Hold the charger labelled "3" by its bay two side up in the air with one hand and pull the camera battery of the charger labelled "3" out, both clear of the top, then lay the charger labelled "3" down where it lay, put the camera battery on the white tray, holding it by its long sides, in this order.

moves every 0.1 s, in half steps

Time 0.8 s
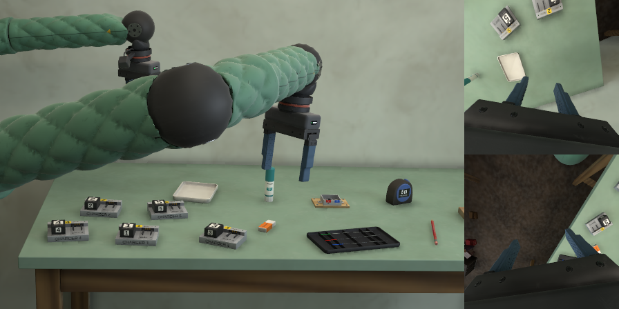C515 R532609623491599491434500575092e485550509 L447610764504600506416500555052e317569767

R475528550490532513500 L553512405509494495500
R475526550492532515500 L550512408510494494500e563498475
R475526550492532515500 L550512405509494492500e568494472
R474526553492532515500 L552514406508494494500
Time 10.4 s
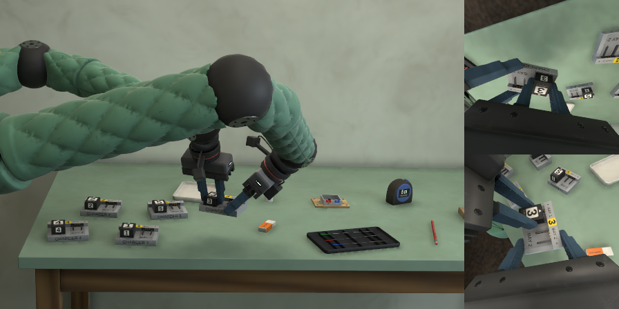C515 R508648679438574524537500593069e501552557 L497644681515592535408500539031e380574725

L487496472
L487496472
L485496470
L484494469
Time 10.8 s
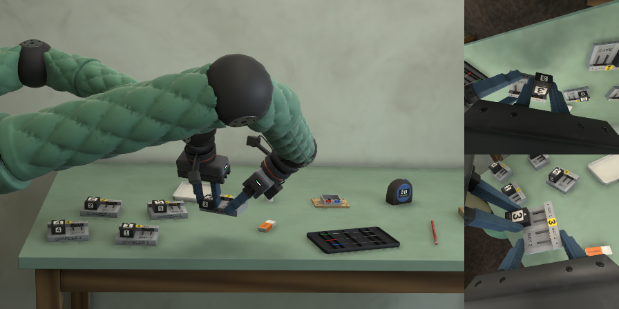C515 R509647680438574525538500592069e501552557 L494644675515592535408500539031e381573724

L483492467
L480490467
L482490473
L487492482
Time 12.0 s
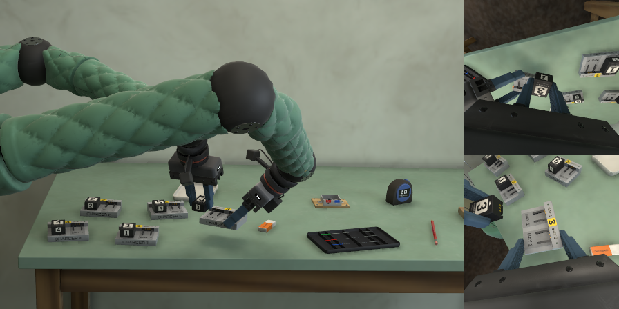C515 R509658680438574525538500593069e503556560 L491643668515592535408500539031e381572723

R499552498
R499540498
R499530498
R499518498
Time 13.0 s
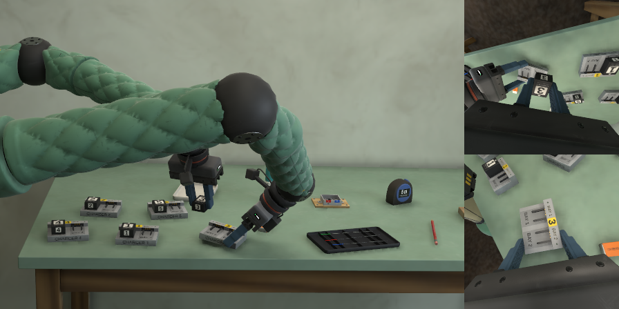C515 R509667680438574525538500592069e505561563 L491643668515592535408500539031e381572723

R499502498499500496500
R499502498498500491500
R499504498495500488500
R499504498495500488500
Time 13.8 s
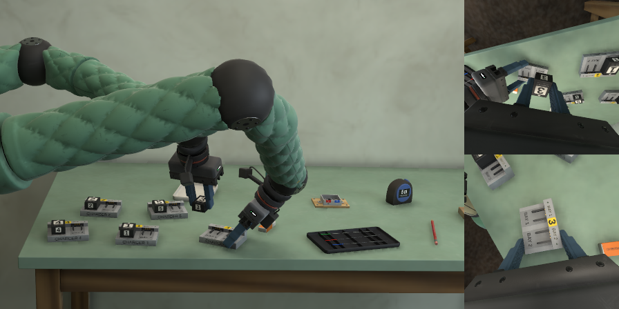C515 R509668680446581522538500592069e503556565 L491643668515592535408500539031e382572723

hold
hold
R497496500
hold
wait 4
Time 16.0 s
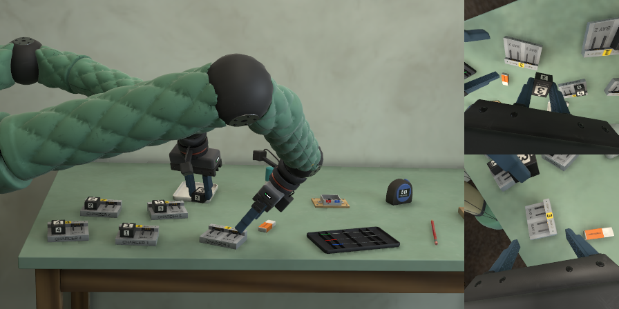C515 R518654676446581522538500592092e501552559 L490644690514593533408500539031e372574734

R533444483 L491504610498500501500
R522462489 L492502609498500501500
R513474494 L491502610496500501500
R505486496 L488504610
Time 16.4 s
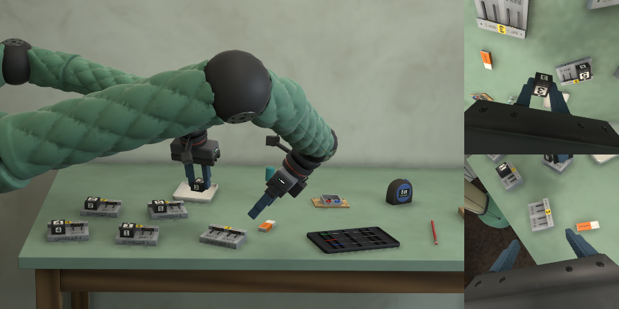C515 R524646674446581522538500592092e501551556 L488646714513594531408500539031e363576743

L488504610497500500500
L491504610498500501500
L491504607497500503500
L490506606
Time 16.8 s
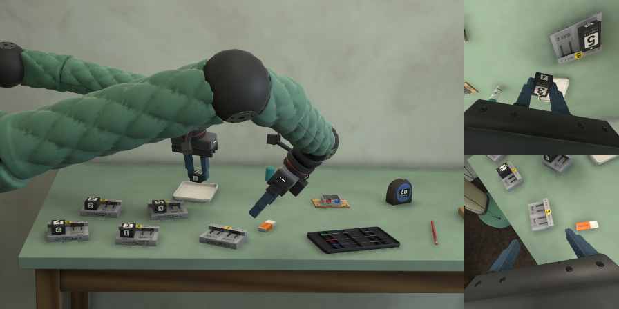C515 R524645674446581522538500592092e501550556 L487648737512595528408500539031e357579749

L490508608497500500500
L490516603497500500500
L491526597
L493538572500500500500
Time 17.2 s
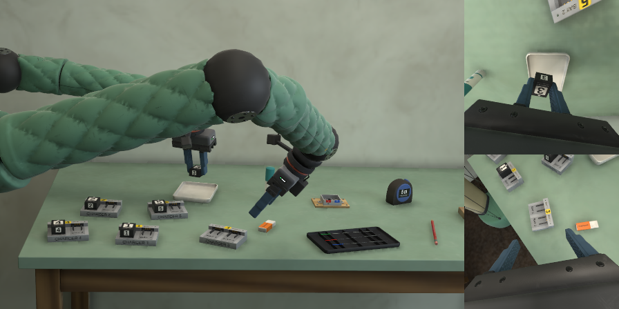C515 R524645674446581522538500592092e501550555 L486652760511596526408500538031e352584753

L495542544500500500500
L497538518
L498524504
L497510500
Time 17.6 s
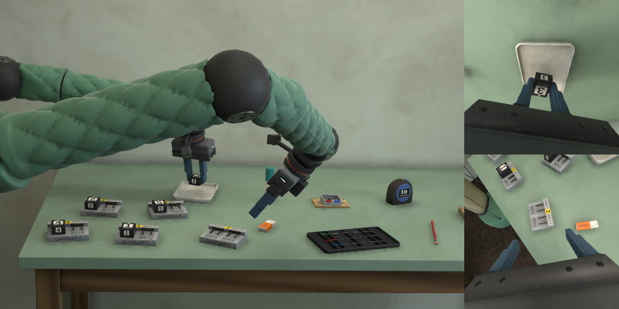C515 R524646674446581522538500592092e501551555 L485660766511596526408500538031e353589753

hold
hold
R497496500
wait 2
L497496497
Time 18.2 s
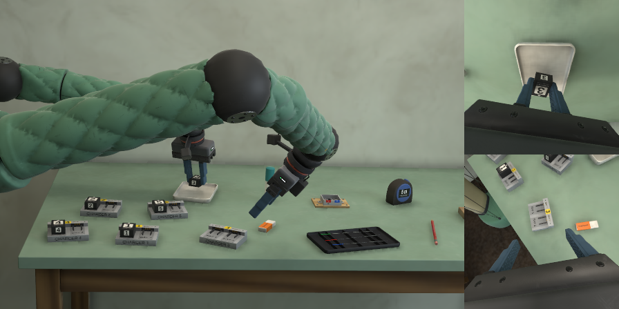C515 R524646674446581522538500592092e501550556 L485661766511596526408500538031e353590753

hold
hold
L497498500
L497506500
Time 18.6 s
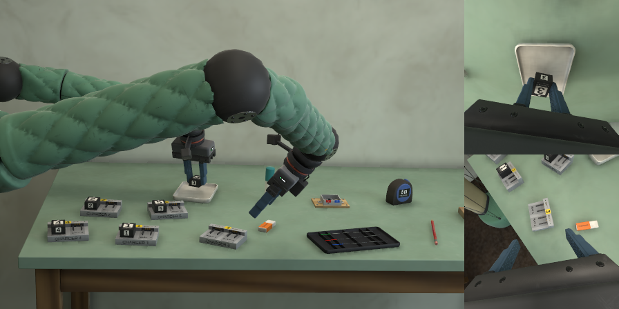C515 R524645674446581522538500592092e501550555 L485661766511596526408500538031e353590753

L499516498497500500500
L497524497
L496524498
L497516500
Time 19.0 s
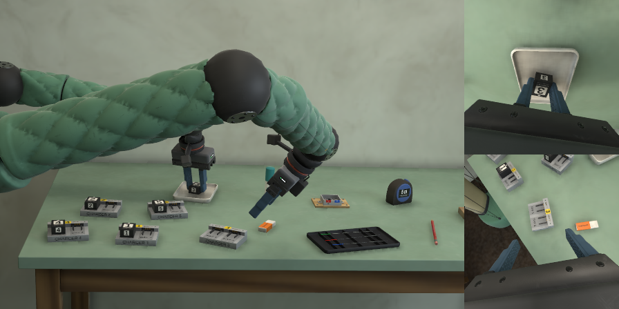C515 R524646674446581522538500592092e501550556 L485667766511596525408501538031e353593753

L497508500
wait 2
L497498500
hold
L497498500500500500521
hold
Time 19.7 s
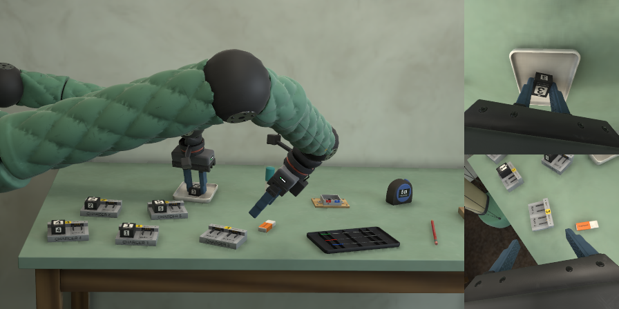C515 R524645674446581522538500592092e501550556 L486667766511596525408501538031e353593753

hold
hold
L497494497
L496484495
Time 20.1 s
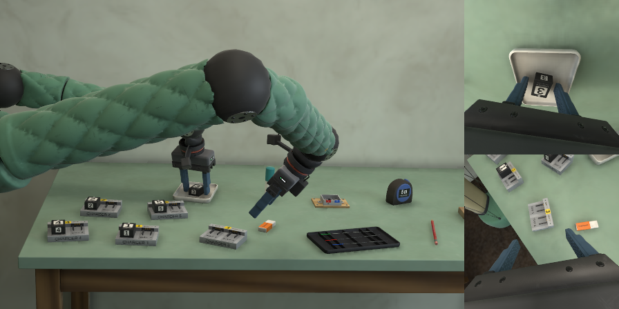C515 R524646674446581522538500592092e501550556 L486668766511596525408501538052e353593753

L494470492
L491448487
L490428482
L489418481
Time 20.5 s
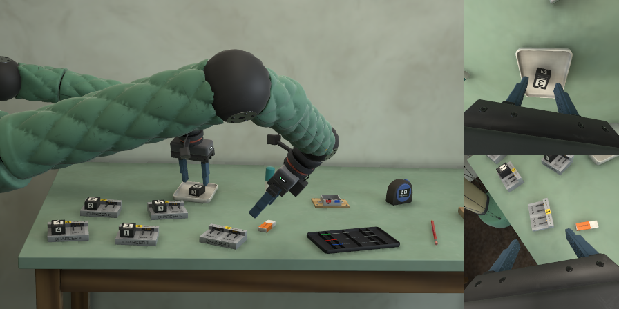C515 R524645674446581522538500592092e501550555 L484658763511596525408501539052e351588754

L489420481
L491436484
L492460488
L495480497
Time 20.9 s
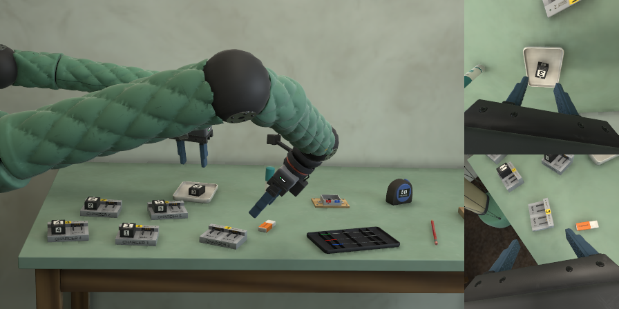C515 R524645673446581522538500592092e501551556 L483645760511596525408501538052e350581754

hold
L497498500
hold
hold
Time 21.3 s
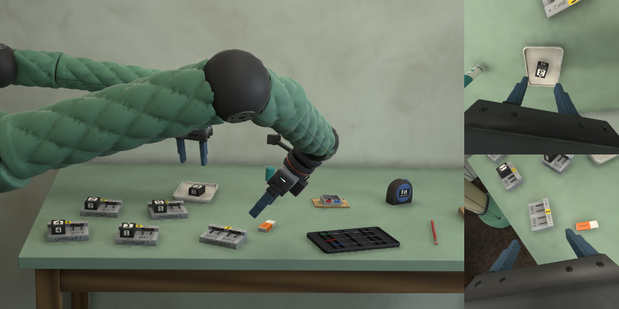C515 R524646674446581522538500592092e501550556 L483645760511596525408501538052e350581754

hold
hold
hold
hold
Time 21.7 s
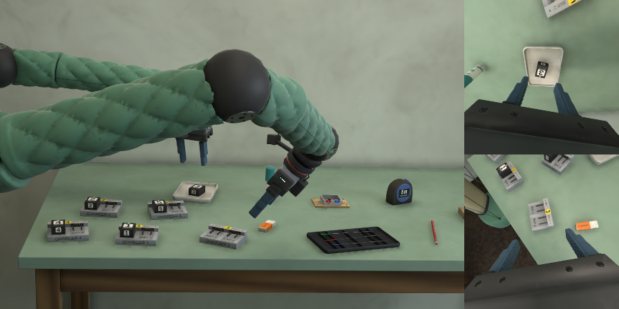C515 R524645674446581522538500592092e501550556 L483645760511596525408501538052e350581754

hold
hold
hold
hold
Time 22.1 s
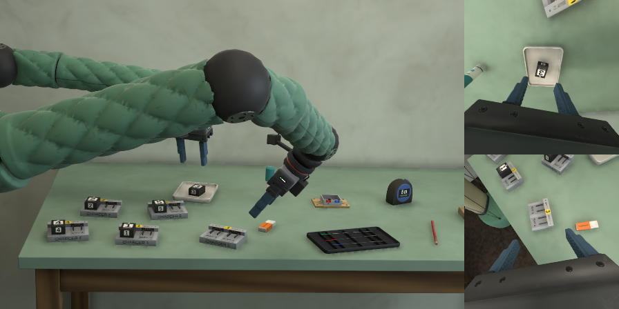C515 R524646674446581522538500592092e501550556 L483645760511596525408501538052e350581754

done
